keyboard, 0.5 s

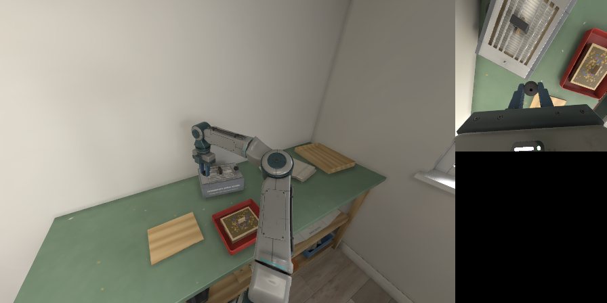R -114 493 644, -1 100 -1, 78 0 -62, 27. Base. Camera 1532, 0 50 87, 100 0 0

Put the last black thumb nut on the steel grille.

> a22 f8 w68 q51 x10
